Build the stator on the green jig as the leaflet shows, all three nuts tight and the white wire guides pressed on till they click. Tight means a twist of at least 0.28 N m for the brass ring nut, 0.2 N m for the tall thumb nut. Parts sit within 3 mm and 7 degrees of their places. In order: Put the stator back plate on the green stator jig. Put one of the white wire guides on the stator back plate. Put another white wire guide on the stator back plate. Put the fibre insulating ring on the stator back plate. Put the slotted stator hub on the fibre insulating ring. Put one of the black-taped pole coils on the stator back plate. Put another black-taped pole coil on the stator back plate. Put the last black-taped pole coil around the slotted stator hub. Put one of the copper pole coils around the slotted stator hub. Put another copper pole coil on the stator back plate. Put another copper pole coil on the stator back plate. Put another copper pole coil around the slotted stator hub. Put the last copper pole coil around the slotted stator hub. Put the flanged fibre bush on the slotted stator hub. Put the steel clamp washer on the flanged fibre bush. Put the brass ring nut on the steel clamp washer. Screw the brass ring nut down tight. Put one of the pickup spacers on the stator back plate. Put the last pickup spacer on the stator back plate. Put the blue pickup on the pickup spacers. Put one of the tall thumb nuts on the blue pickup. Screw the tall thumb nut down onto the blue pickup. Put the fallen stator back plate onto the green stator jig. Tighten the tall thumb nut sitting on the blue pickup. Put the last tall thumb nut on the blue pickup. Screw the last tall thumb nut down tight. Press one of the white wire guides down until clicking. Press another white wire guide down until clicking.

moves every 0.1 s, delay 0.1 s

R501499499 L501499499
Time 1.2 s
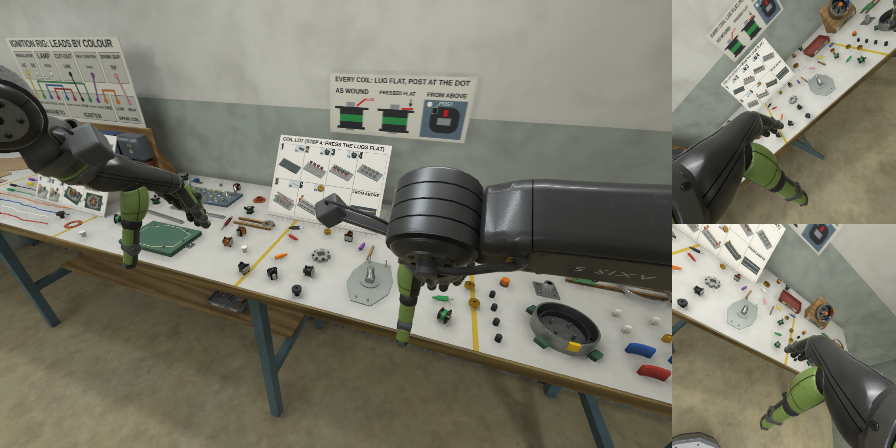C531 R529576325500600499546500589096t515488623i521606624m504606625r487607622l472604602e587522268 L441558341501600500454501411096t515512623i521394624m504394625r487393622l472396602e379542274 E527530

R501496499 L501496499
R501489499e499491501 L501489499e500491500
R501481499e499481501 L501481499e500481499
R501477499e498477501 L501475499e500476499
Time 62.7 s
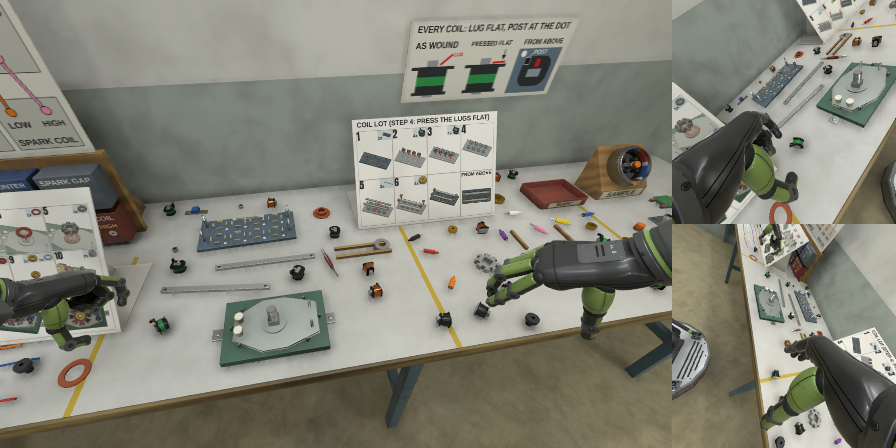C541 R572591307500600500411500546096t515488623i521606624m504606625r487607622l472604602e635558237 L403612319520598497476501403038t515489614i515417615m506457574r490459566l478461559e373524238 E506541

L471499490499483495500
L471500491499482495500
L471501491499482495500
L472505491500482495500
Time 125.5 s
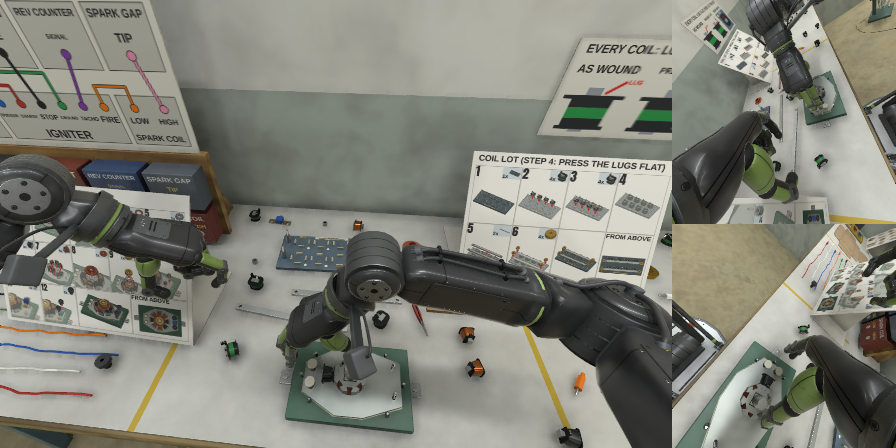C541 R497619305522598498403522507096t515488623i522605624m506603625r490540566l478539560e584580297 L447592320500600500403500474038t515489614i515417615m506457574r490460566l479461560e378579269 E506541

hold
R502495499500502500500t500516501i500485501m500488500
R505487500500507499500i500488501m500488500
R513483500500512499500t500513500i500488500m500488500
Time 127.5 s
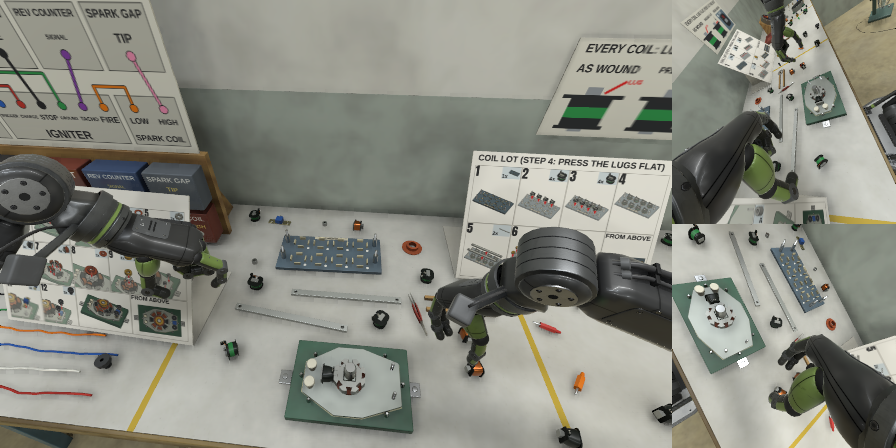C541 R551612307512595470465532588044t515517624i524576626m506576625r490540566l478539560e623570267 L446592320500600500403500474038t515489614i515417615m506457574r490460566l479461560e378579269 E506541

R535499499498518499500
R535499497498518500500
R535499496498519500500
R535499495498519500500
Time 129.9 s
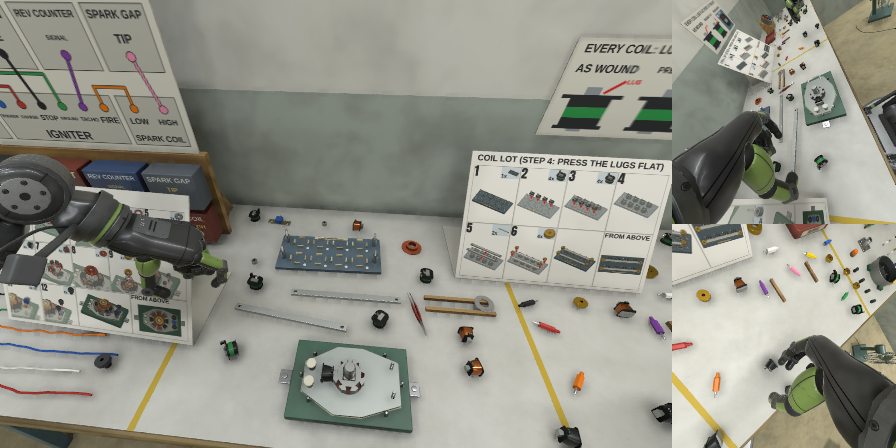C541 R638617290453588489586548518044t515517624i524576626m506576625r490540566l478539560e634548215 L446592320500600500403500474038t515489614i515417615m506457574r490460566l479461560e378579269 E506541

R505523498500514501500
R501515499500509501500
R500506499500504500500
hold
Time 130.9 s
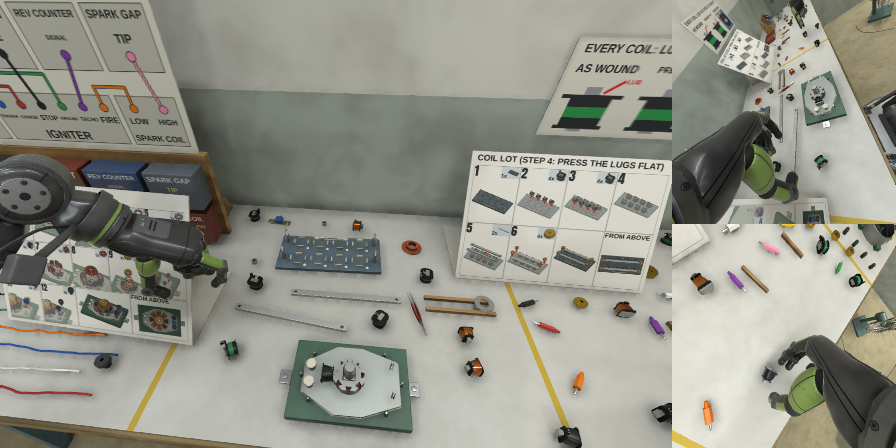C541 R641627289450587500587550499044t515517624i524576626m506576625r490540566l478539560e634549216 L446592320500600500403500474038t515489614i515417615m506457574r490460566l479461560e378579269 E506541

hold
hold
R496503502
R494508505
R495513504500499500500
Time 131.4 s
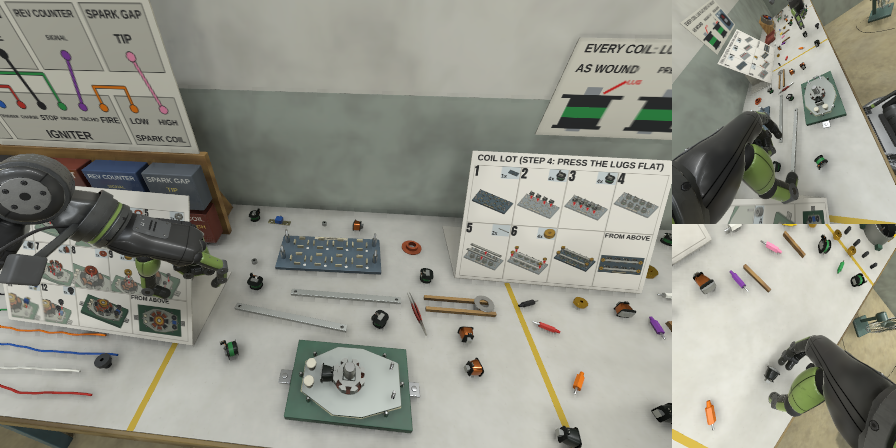C541 R640628290450587500587550499044t515517624i524576626m506576625r490540566l478539560e634549217 L446592320500600500403500474038t515489614i515417615m506457574r490460566l479461560e378579269 E506541

R498515501
R500515500
R500514500
R499511500
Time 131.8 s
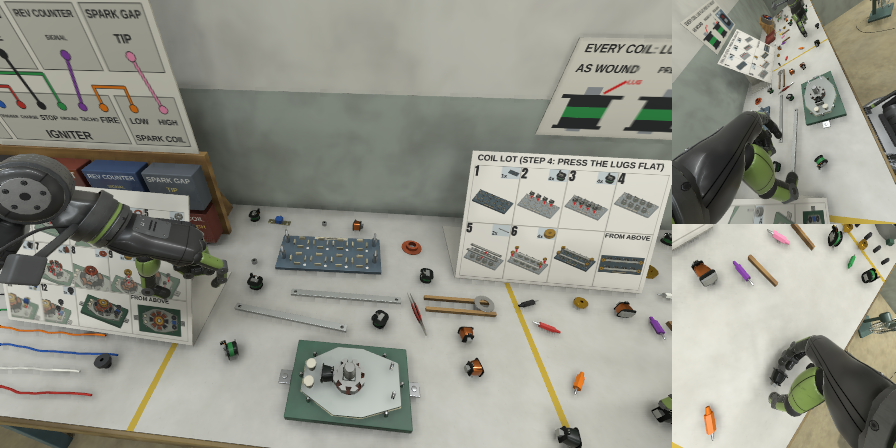C541 R640635291450587499587550500044t515517624i524576626m506576625r490540566l478539560e634551219 L446592320500600500403500474038t515489614i515417615m506457574r490460566l479461560e378579269 E506541

R499507499
R499503499
hold
Rt500505500i500495500m500495500
hold
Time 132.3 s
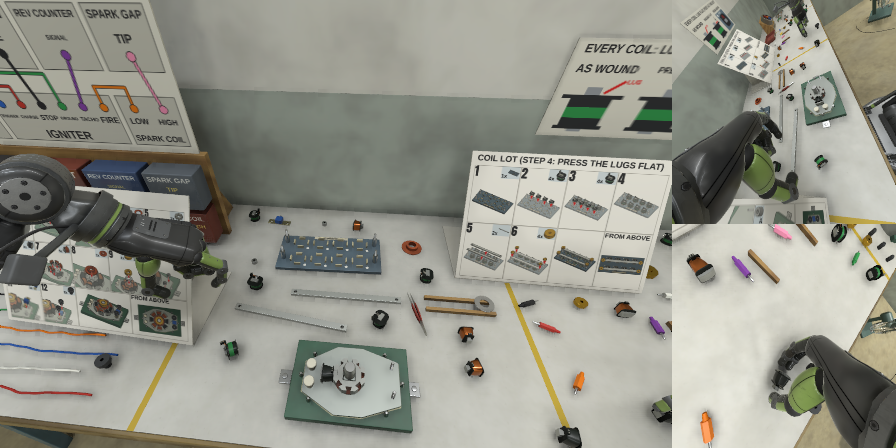C541 R640638291450587500587550500043t515517624i524575625m506576625r490540566l478539560e635552221 L446592320500600500403500474038t515489614i515417615m506457574r490460566l479461560e378579269 E506541

Rt500505500i500495500m500495500
Rt500504500i500495500m500495500
Rt500504500i500495500m500495500
Rt500504500i500495500m500495500
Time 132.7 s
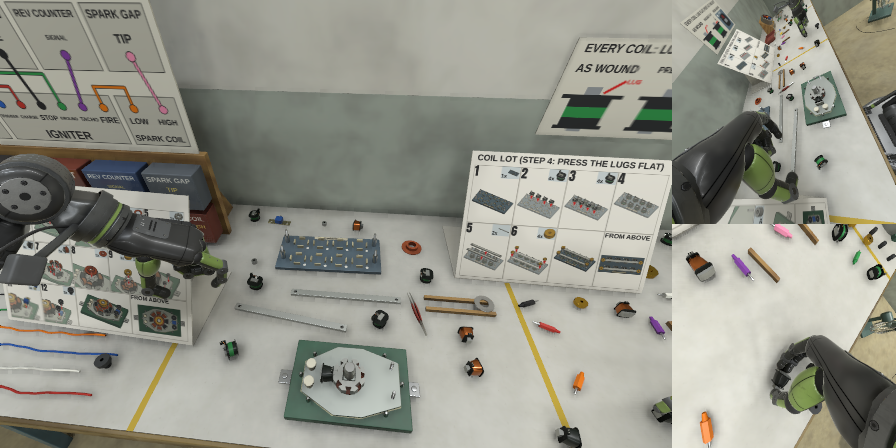C541 R639638291450587500587550500031t515523624i524569625m506569625r490540566l478539560e635552221 L446592320500600500403500474038t515489614i515417615m506457574r490460566l479461560e378579269 E506541

Rt500505500i500495500m500495500
Rt500499500i500494500m500499500
Rt500503499i500499499m500499499
Rt500508498i499498499m500497498r500501499l500500499
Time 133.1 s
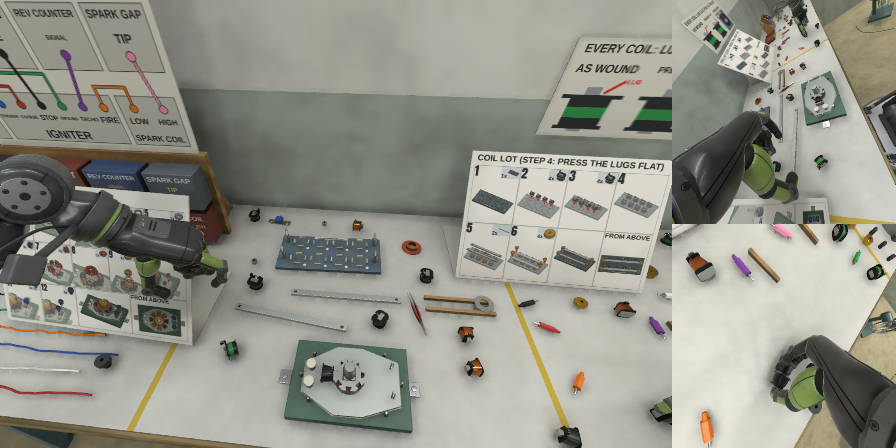C541 R639638291450587500587550500024t515525625i524564626m506565626r490540566l478539560e635552221 L446592320500600500403500474038t515489614i515417615m506457574r490460566l479461560e378579269 E506541

Rt501513497i499497499m500495498r500500497l501500497
Rt501512497i499495498m500495498
Rm500494498r500500497l501501497
Ri500494498r500500497l501501497
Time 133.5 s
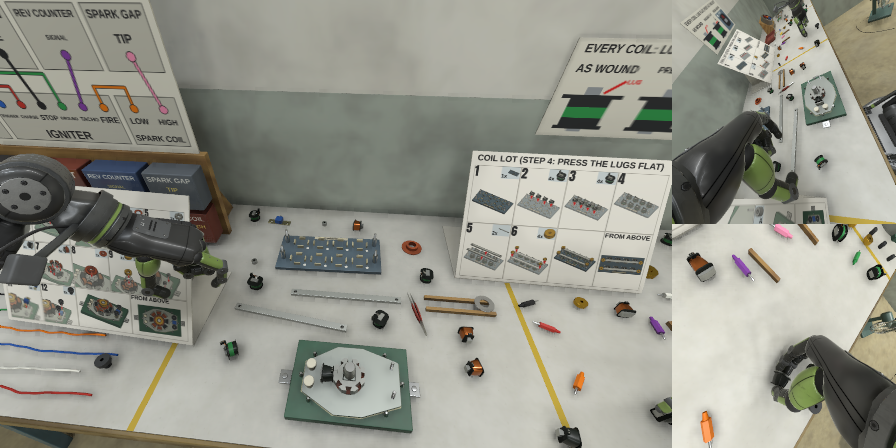C541 R640638291450587500587550500021t515528624i523563625m506564625r490540563l479539557e635552221 L446592320500600500403500474038t515489614i515417615m506457574r490460566l479461560e378579269 E506541

R500495500r500500497
R500490499i499495499r500500497l500500498
R499480499
R499469499r499501497l500500498
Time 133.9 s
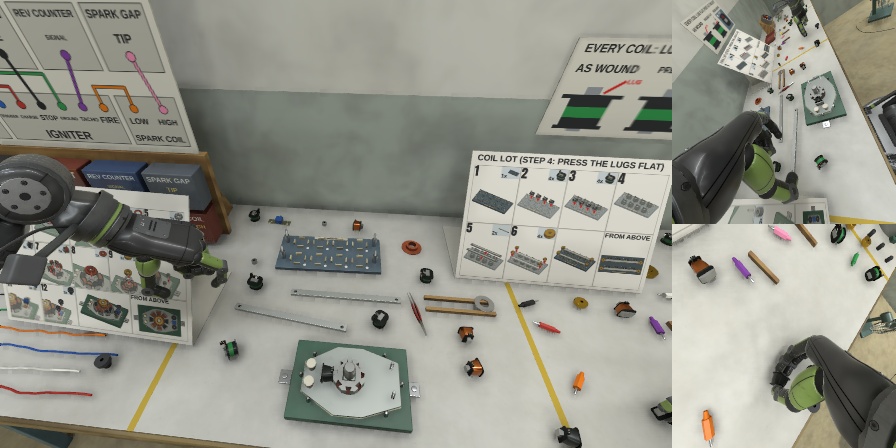C541 R640636291450587500587550500020t515528624i524562625m507564625r491540560l479540554e634551220 L446592320500600500403500474038t515489614i515417615m506457574r490460566l479461560e378579269 E506541

R498457500
R494450502500501499500
R483452508500501498500r500501499l500501499
R471462515500501498500
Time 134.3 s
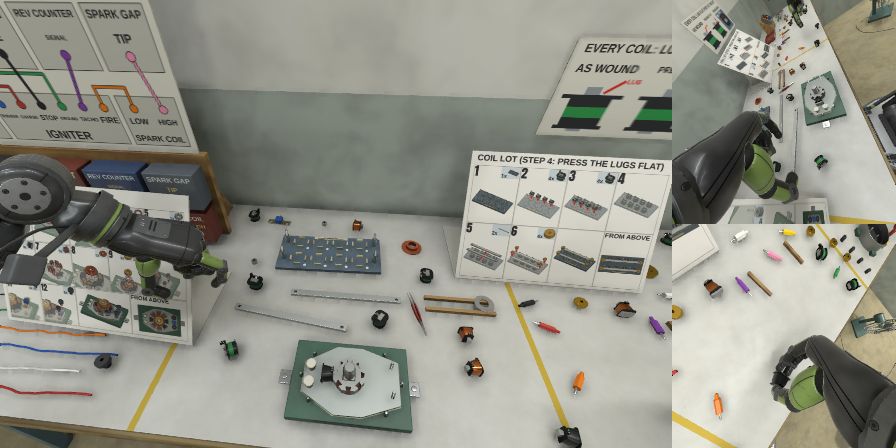C541 R639619291451587500587549499020t515528624i523563625m507564625r490541557l479540552e634548216 L446592320500600500403500474038t515489614i515417615m506457574r490460566l479461560e378579269 E506541

R461477521500501498500
R455490525500501498500r500502499l500501499
R452497526500500498500
R451499526500500498500
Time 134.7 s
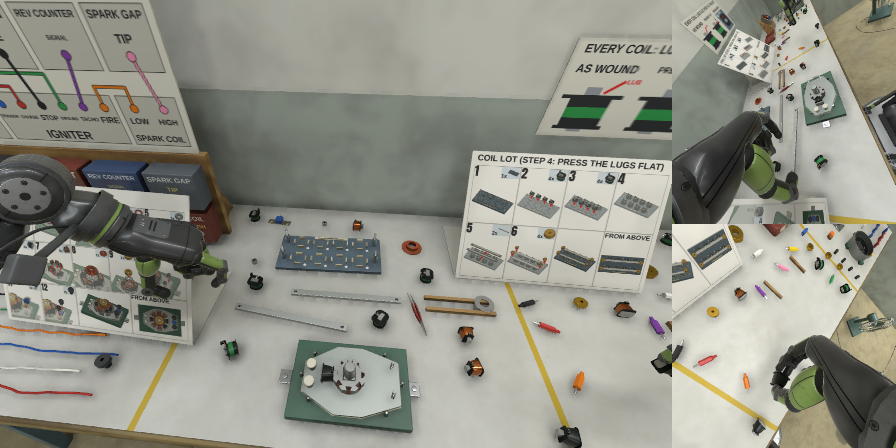C541 R623608300455589501589545498020t515528624i523563625m507564625r490542556l478541551e635552224 L446592320500600500403500474038t515489614i515417615m506457574r490460566l479461560e378579269 E506541

R451499525500501498500e496518545
R451499525500501498500e492516548
R452499526500501498500
R451499525
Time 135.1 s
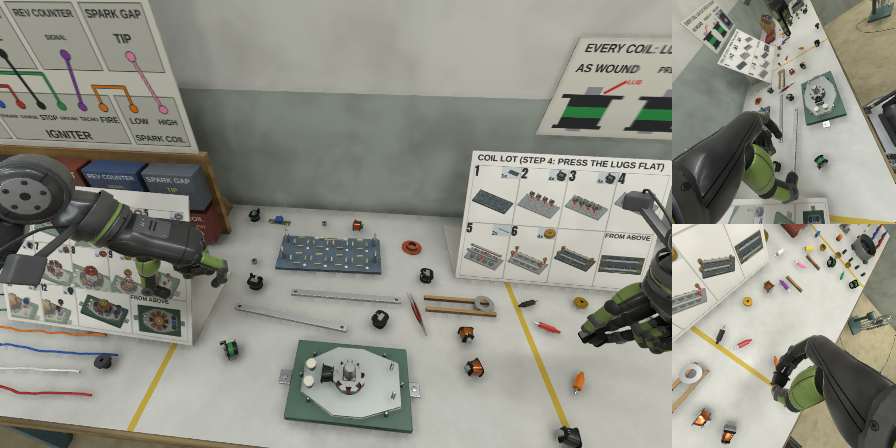C541 R602608312458591501591542497020t515528624i523563625m507564625r490543556l478542551e633560243 L446592320500600500403500474038t515489614i515417615m506457574r490460566l479461560e378579269 E506541

R452499525500501499500e481505549
R452499525500501498500e478492550
R451498525500501498500e474485550
R452499524500501498500e471483546
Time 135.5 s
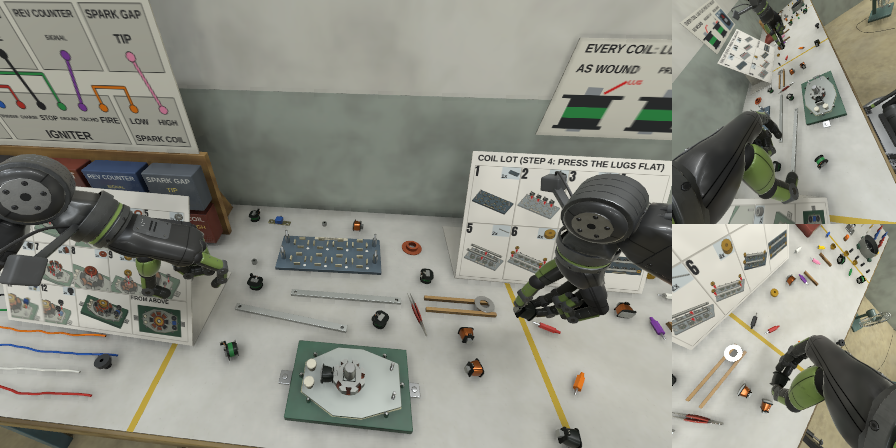C541 R581608323461592502592539496020t515528624i523563625m507563625r490543556l478542551e625563266 L446592320500600500403500474038t515489614i515417615m506457574r490460566l479461560e378579269 E506541

R452498524500501498500e466478545
R453499524500501498500e463477542
R453499525500500498500e458485538
R454498524500500498500e455486535
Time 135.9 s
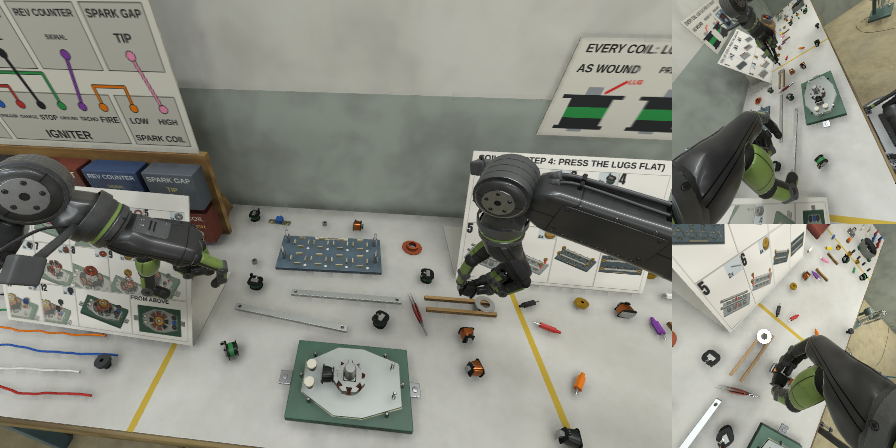C541 R561608335465594502594535494020t515528624i523563625m507563625r490543556l478542551e611554285 L446592320500600500403500474038t515489614i515417615m506457574r490460566l479461560e378579269 E506541

R461498519500501498500e460489527
R471499514e468495519
R485500507
R497498502
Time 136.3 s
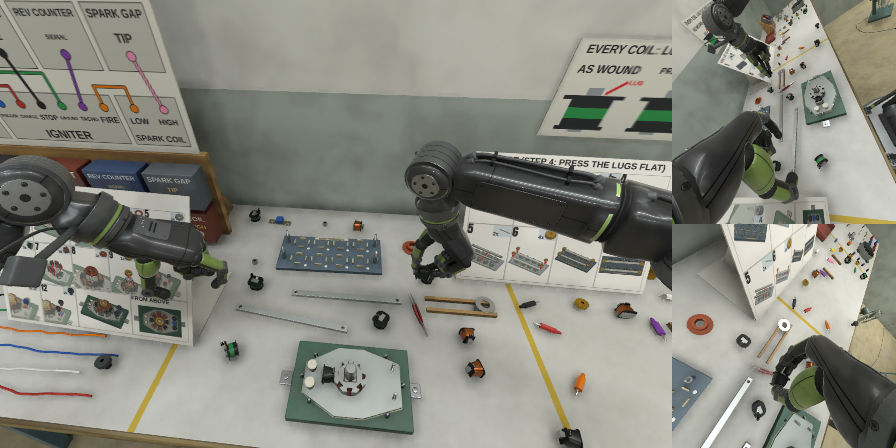C541 R544608344469595501595531493020t515528624i523563625m507563625r490543556l478542551e594550297 L446592320500600500403500474038t515489614i515417615m506457574r490460566l479461560e378579268 E506541

hold
hold
R500499499
hold
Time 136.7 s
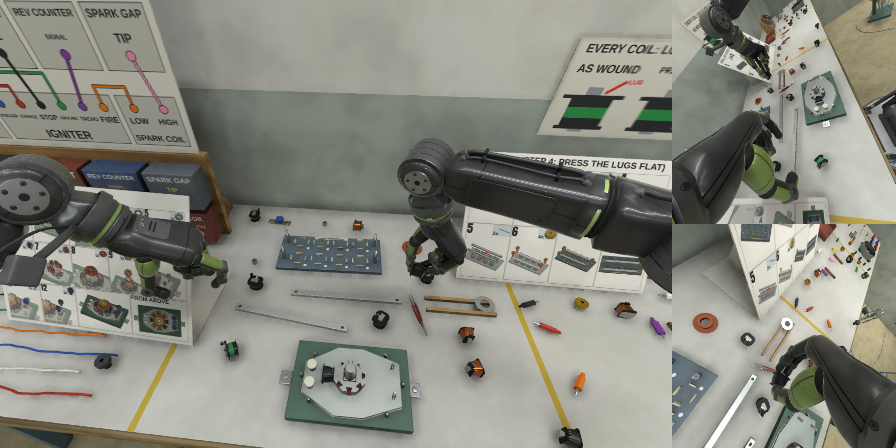C541 R542608345468595502595532493020t515528624i523563625m507563625r490543556l478542551e593550298 L446592320500600500403500474038t515489614i515417615m506457574r490460566l479461560e378579268 E506541

hold
R502499498
hold
hold
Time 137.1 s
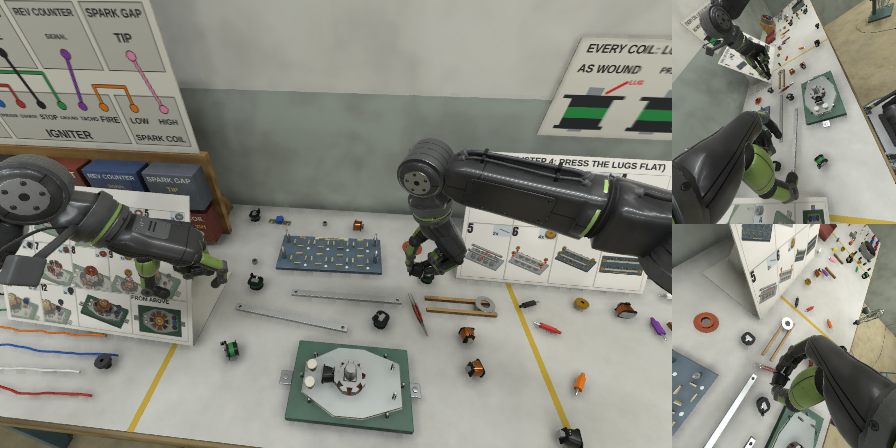C541 R542608345468595502595532493020t515528624i523563625m507563625r490543556l478542551e593550298 L446592320500600500403500474038t515489614i515417615m506457574r490460566l479461560e378579268 E506541

hold
B499500500
B493503500
B481508500
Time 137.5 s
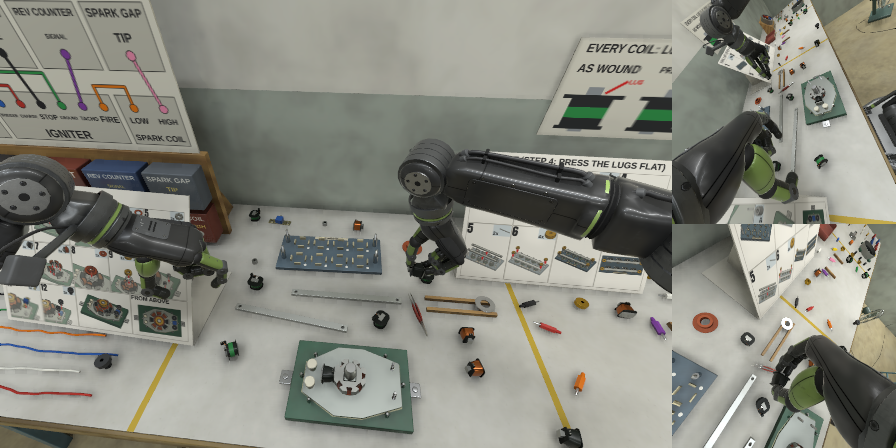C541 R542608344468595502595532493020t515528624i523563625m507563625r490543556l478542551e593550298 L446592320500600500403500474038t515489614i515417615m506457574r490460566l479461560e378579268 E506541

B468514499
R497496494501500499500 B457519499
B450522499
B447523499
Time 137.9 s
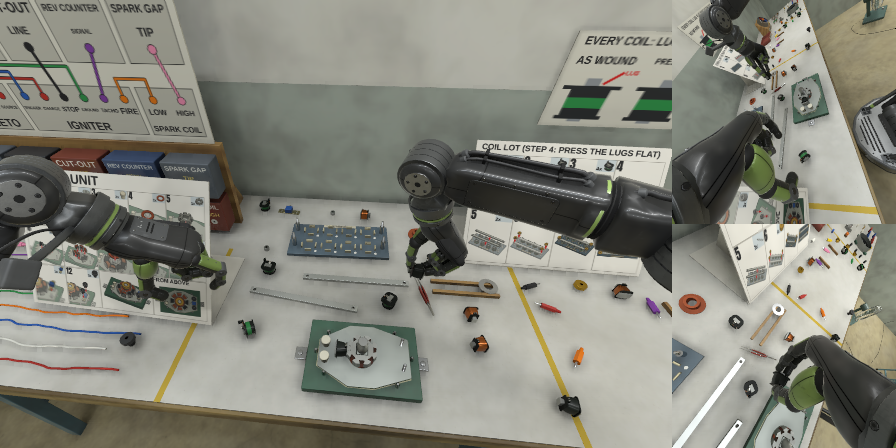C541 R542608343468595502595532494020t515528624i523563625m507563625r490543556l478542551e594549300 L446592318500600500403500474038t515489614i515417615m506457574r490460566l479461560e378579269 E506541

R501500501 B447522499
B451520499
B459518499
B470513499
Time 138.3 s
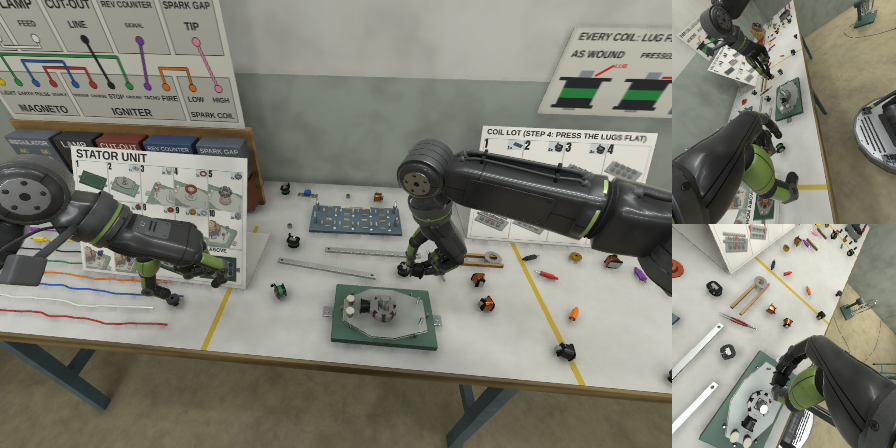C541 R543608345469595502595531493020t515528624i523563625m507563625r490543556l478542551e594550301 L447592320500600500403500474038t515489614i515417615m506457574r490460566l479461560e380579272 E506541

B482508500
hold
hold
hold
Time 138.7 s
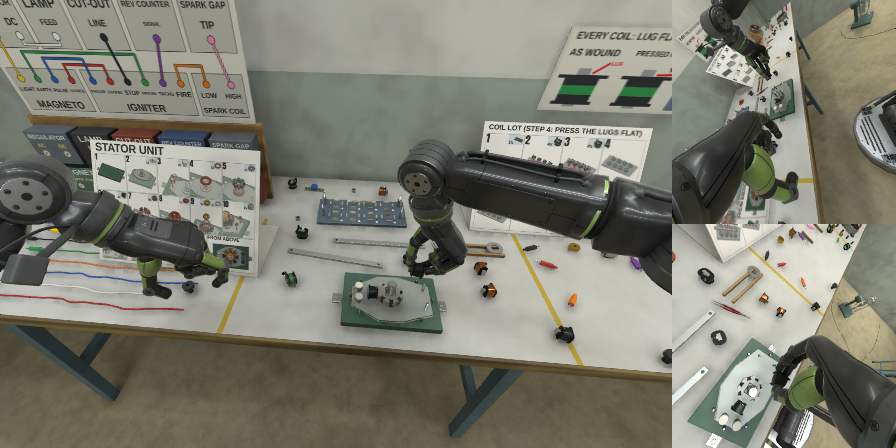C541 R543608345469595502595531494020t515528624i523563625m507563625r490543556l478542551e594550299 L447592320500600500403500474038t515489614i515417615m506457574r490460566l479461560e379580270 E506541

hold
hold
hold
hold
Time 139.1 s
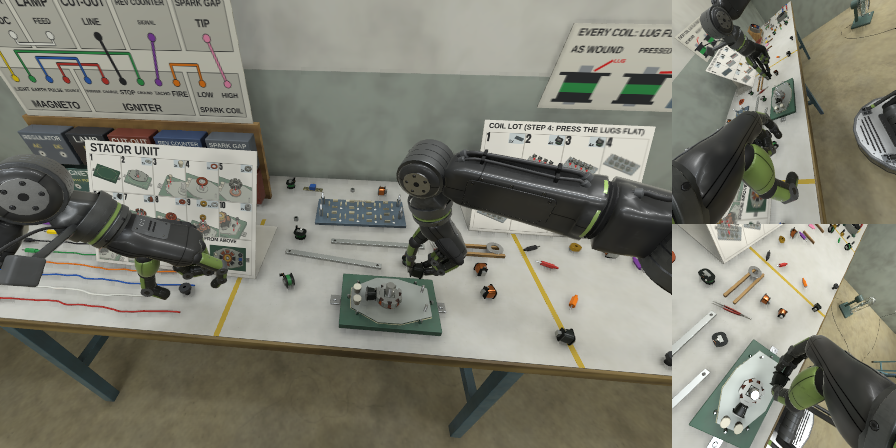C541 R542608344469595502595531493020t515528624i523563625m507563625r490543556l478542551e593550298 L446592320500600500403500474038t515489614i515417615m506457574r490460566l479461560e378579268 E506541

hold
hold
hold
R501513500499500498500
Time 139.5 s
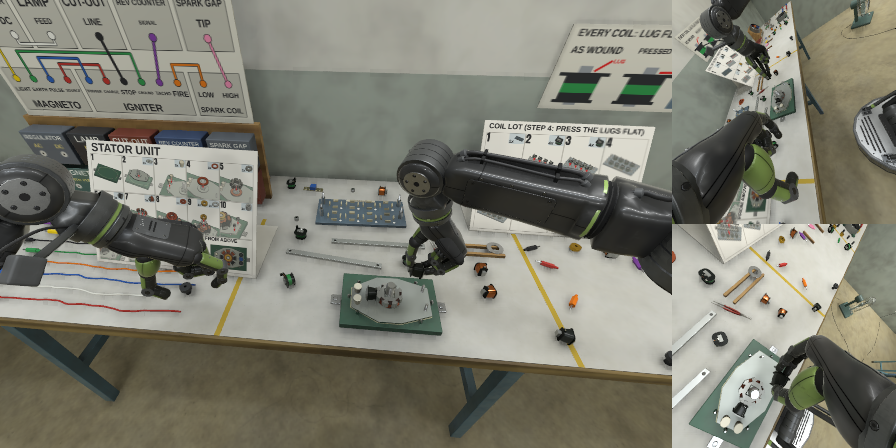C541 R542608345469595502595531493020t515528624i523563625m507563625r490543556l478542551e593550298 L446592320500600500403500474038t515489614i515417615m506457574r490460566l479461560e378579268 E506541

R502528501499500497500
R502535501
R503531501
R502518500
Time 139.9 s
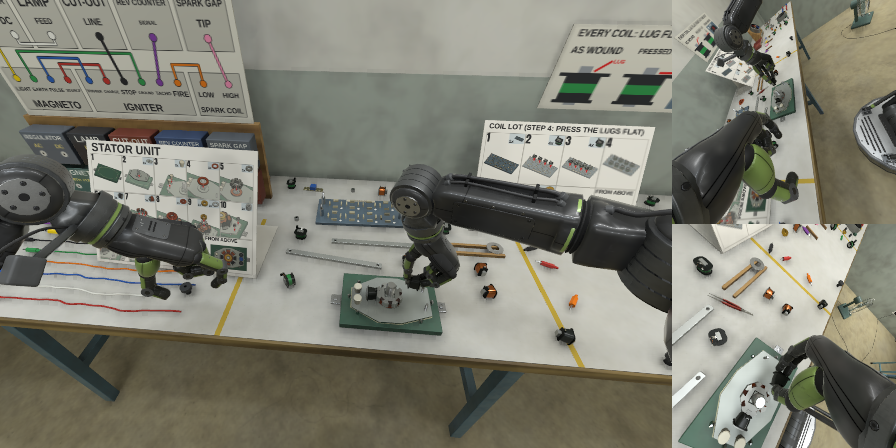C541 R543620345471596501596529493020t515528624i523563625m507563625r490543556l478542551e591555299 L446592320500600500403500474038t515489614i515417615m506457574r490460566l479461560e378579268 E506541

hold
R501499499
hold
R501499499
hold
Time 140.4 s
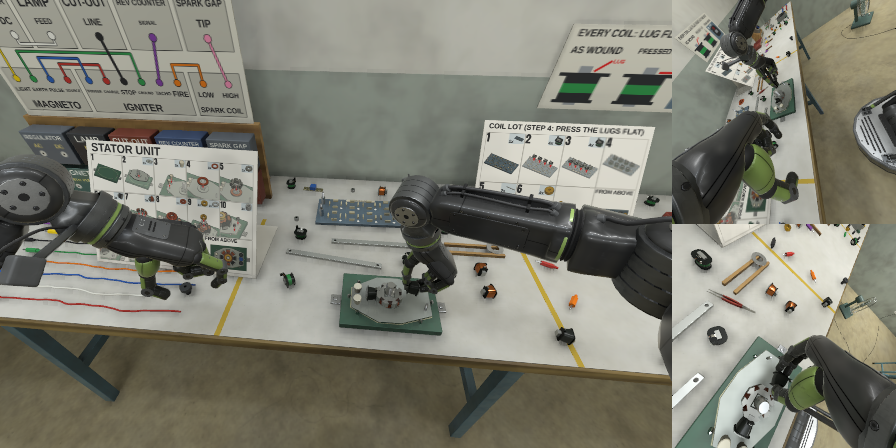C541 R543624346471596501596529493020t515528624i523563625m507563625r490543556l478542551e591558299 L446592320500600500403500474038t515489614i515417615m506457574r490460566l479461560e378579268 E506541

hold
R502498499
hold
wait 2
R497500500502499496500
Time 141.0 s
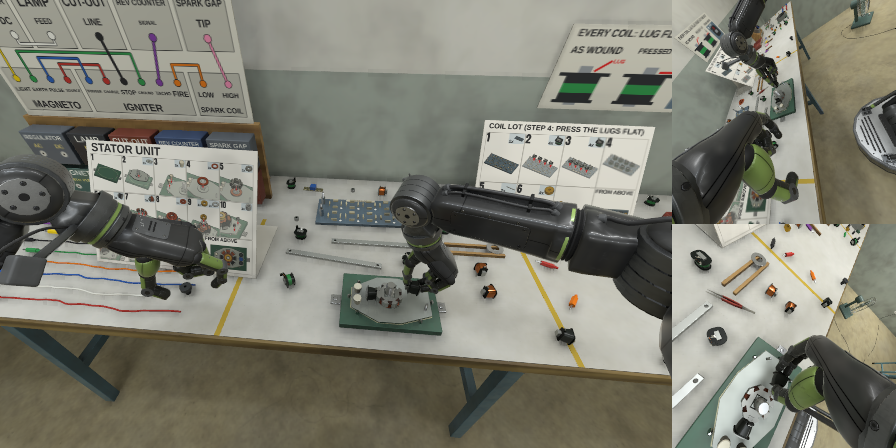C541 R544623346471596501596529493020t515528624i523563625m507563625r490543556l478542551e591558299 L446592320500600500403500474038t515489614i515417615m506457574r490460566l479461560e378579268 E506541

R494501500503499492500
R495502499502500494500
R499504499
R502508499
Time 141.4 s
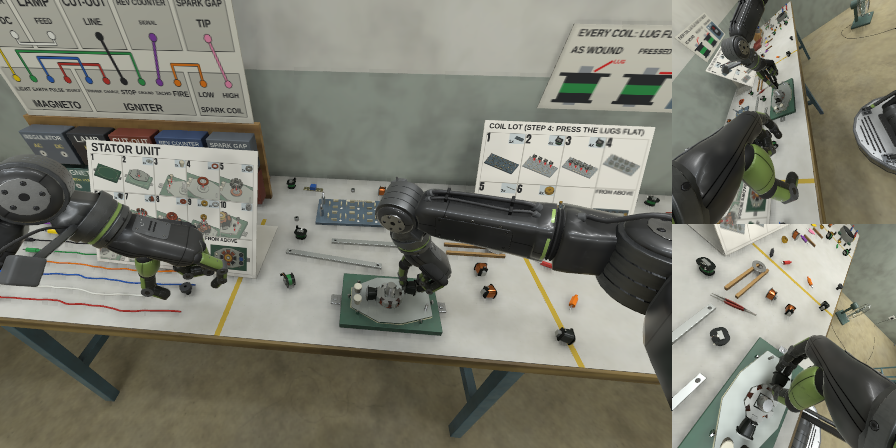C541 R542624346479598504598521495020t515528624i523563625m507563625r490543556l478542551e587557301 L446592320500600500403500474038t515489614i515417615m506457574r490460566l479461560e378579268 E506541

R501510499
R500508499e497501501
R499504499
R499501499
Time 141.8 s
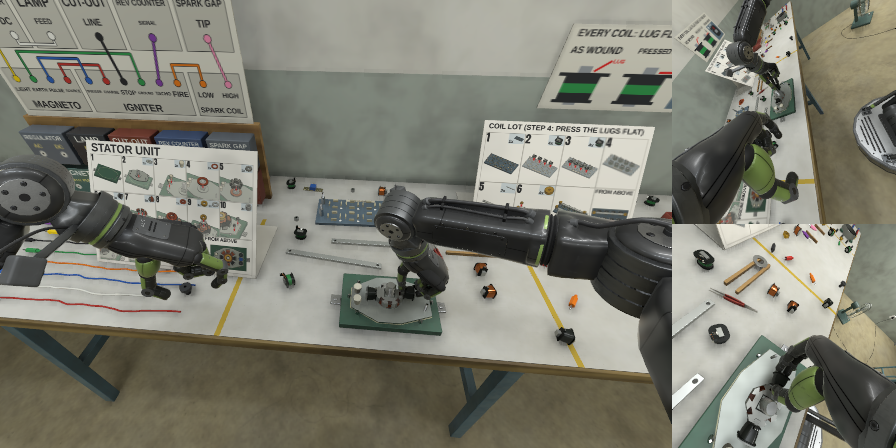C541 R542629346479598504598521495020t515528624i523563625m507563625r490543556l478542551e586559301 L446592320500600500403500474038t515489614i515417615m506457574r490460566l479461560e378579268 E506541

R500501499
R501502499
R501504499
hold
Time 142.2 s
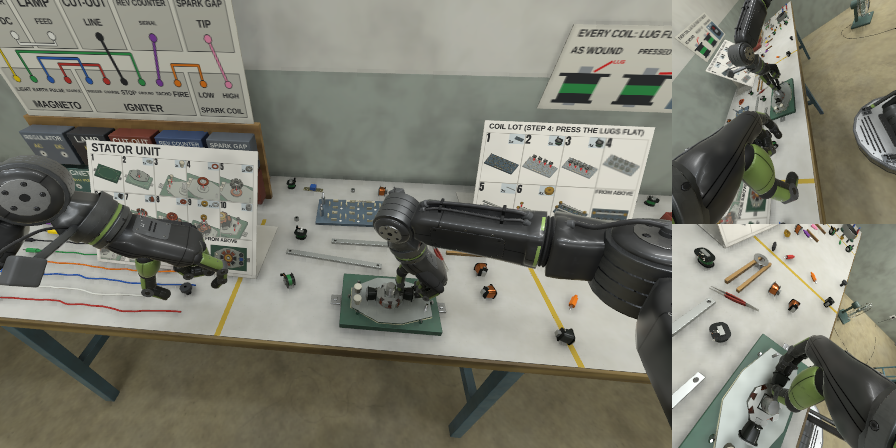C541 R542630346479598504598521495020t515528624i523563625m507563625r490543556l478542551e586560301 L446592320500600500403500474038t515489614i515417615m506457574r490460566l479461560e378579268 E506541

hold
hold
R501502499
R501504499
hold
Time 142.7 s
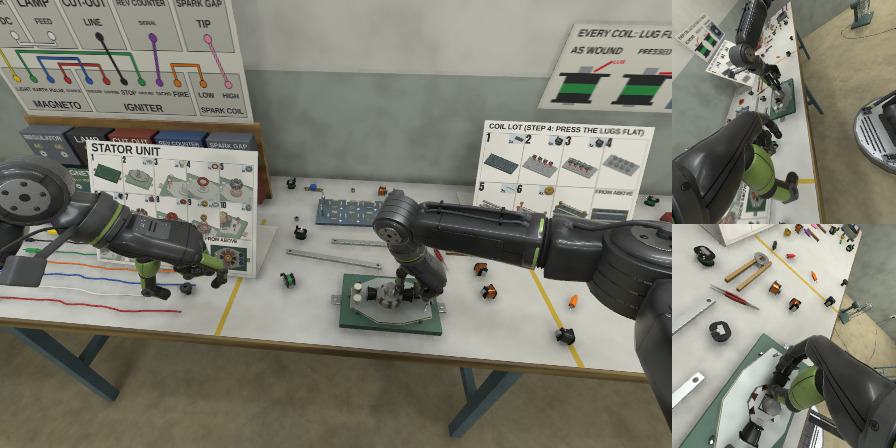C541 R542631346479598504598521495020t515528624i523563625m507563625r490543556l478542551e586560301 L446592320500600500403500474038t515489614i515417615m506457574r490460566l479461560e378579268 E506541

Rt501507499i500496499m499496498
R501500499t500502500i500499500m500499500
R502500499t500499500i500501500m500501500
Rt500497500i500503500m500503500
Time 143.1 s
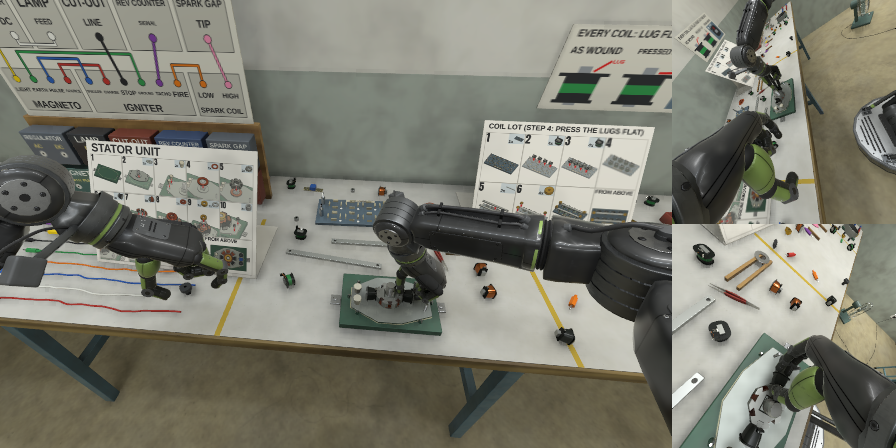C541 R542632346479598504597522495020t515528624i524563625m506564625r490543556l478542551e586561301 L446592320500600500403500474038t515489614i515417615m506457574r490460566l479461560e378579268 E506541

R502499499i500503500m500503500
hold
Rt500498500
hold
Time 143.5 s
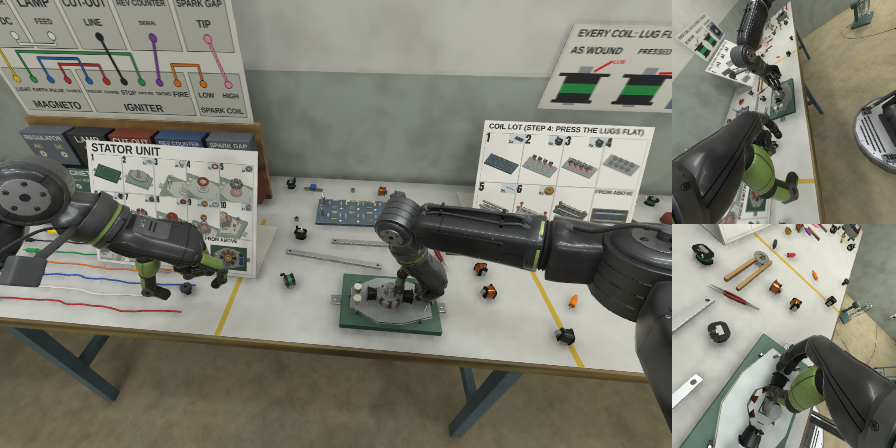C541 R542632346479598504597522495026t515526624i524566625m506567625r490543556l478542551e586561301 L446592320500600500403500474038t515489614i515417615m506457574r490460566l479461560e378579268 E506541

hold
R501494498t500498500
R501487498
R501478499t500500499i500502500m500502500r500499501l500499501
R503471499t500501500r500499502
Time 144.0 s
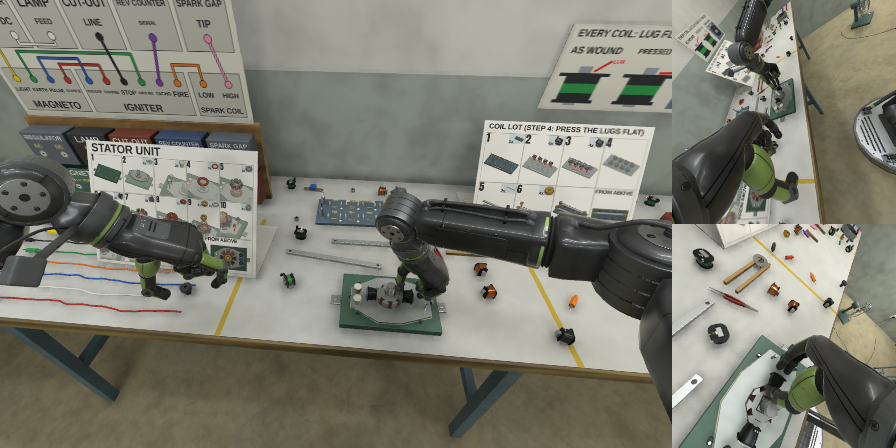C541 R542628346479598504598522495028t515524624i524566625m506567625r490543556l478542551e587560301 L446592320500600500403500474038t515489614i515417615m506457574r490460566l479461560e378579268 E506541

R511465497500501502500i500502500r500498506l501498505
R521463494500502503500t500494501i500508500m500507500r500499504l501499504
R534474490500503504500t500493500i500508500m500508500l501499506e533484482
R545487487500504505500t500494500r500500502
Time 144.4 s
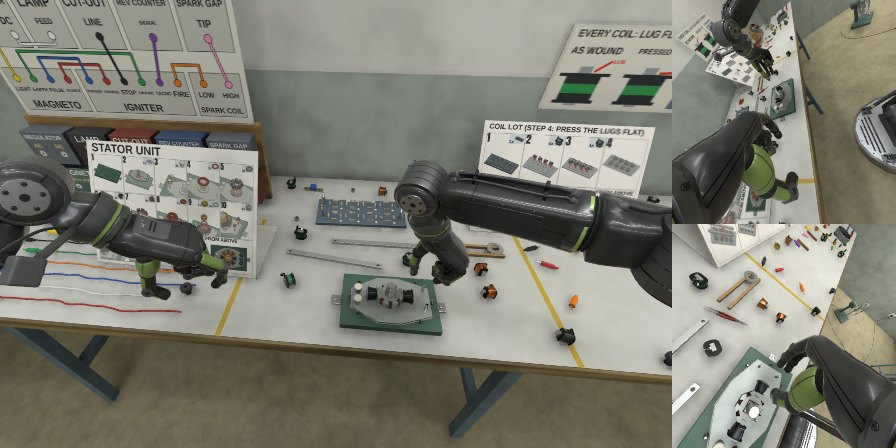C541 R549614344476597505597525493036t515522624i524573625m506573625r490541561l479540555e593553298 L446592320500600500403500474038t515489614i515417615m506457574r490460566l479461560e378579268 E506541

R550495485500504505500l500500503
R551497485500504504500r500500502
R550500486500504504500r500500502l500500501
R549500486500504505500e533500464
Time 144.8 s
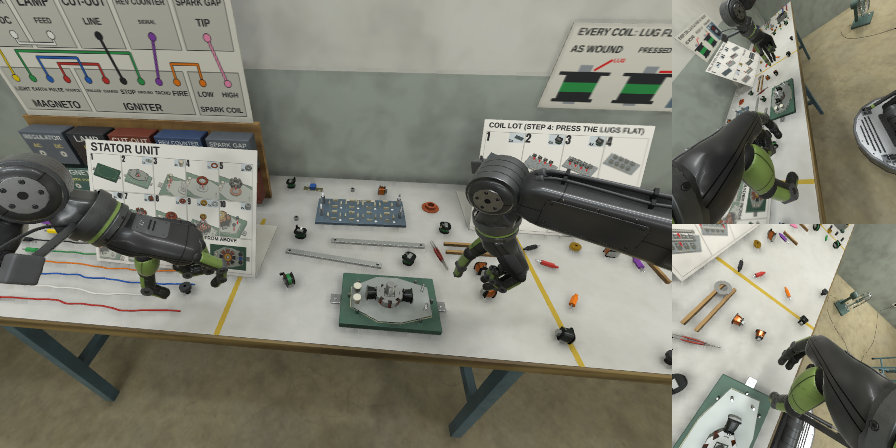C541 R569611338469595506594531486044t515518624i524576625m506577625r490541563l478539559e610551286 L446591320500600500403500474038t515489614i515417615m506457574r490460566l479461560e378579269 E506541

R549499485500504505500r500500502e530499463
R550499485501504504500e526500463
R550500486501504504500r500499501
R550500486500504504500r500499501
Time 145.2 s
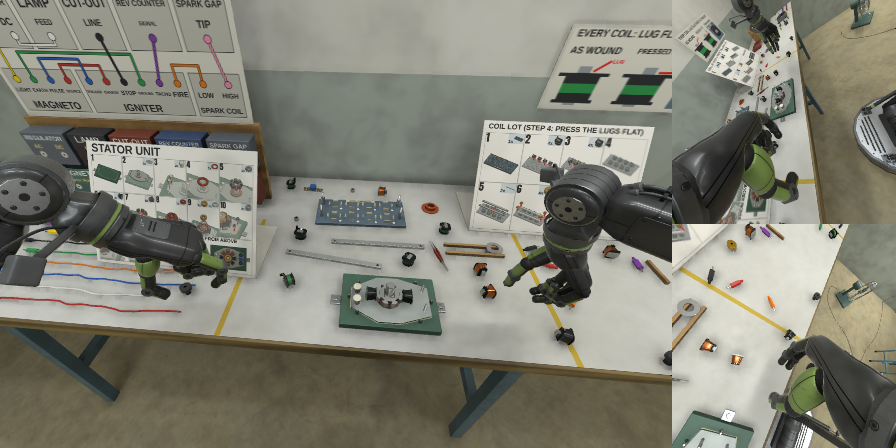C541 R591612332462592509590539481044t515517624i524576625m506577625r490541565l479539559e624551269 L446592320500600500403500474038t515489614i515417615m506457574r490460566l479461560e378579268 E506541

R549501486501504504500
R548505485501504504500
R542516487501504504500
R534527490501504504500
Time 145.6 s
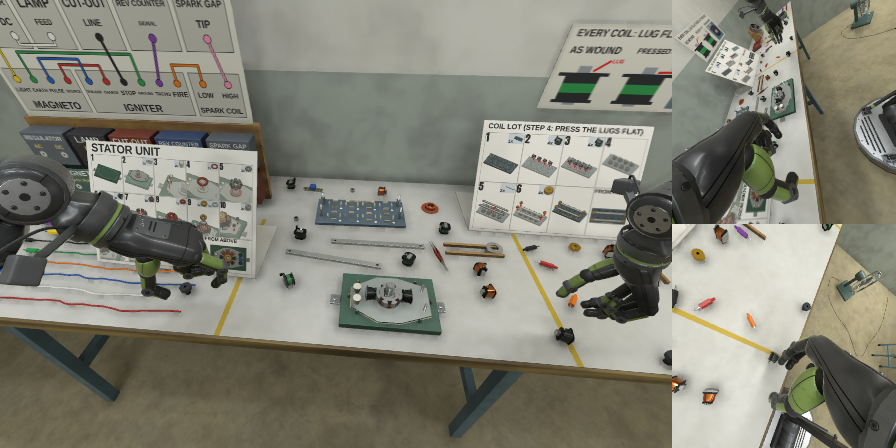C541 R612614327457589513586545476044t515517624i524576625m506577625r490540566l479539559e631553254 L446592320500600500403500474038t515489614i515417615m506457574r490460566l479461560e378579269 E506541

R521531494501503503500
R509528497501503502500
R502516498
hold
